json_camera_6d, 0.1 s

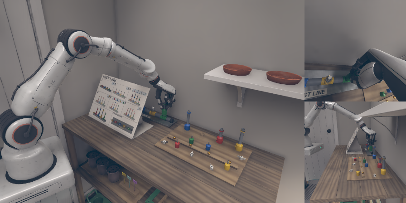R 77 28 1212, -2 91 42, 93 -13 34, 4, tips 20 51 176, 33 76 178, 8 78 178, -14 61 80, -31 59 72. Base. Camera 639, 2 -91 -41
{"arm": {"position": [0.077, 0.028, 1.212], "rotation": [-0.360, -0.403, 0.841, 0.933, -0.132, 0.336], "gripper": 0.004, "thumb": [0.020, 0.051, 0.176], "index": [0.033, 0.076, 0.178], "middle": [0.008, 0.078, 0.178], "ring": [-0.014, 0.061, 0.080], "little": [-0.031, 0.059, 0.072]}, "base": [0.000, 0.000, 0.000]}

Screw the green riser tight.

{"arm": {"position": [0.076, 0.029, 1.213], "rotation": [-0.056, -0.417, 0.907, 0.998, -0.005, 0.060], "gripper": 0.000, "thumb": [0.023, 0.064, 0.172], "index": [0.032, 0.069, 0.176], "middle": [0.008, 0.071, 0.175], "ring": [-0.015, 0.061, 0.080], "little": [-0.030, 0.059, 0.073]}, "base": [0.000, 0.000, 0.000]}
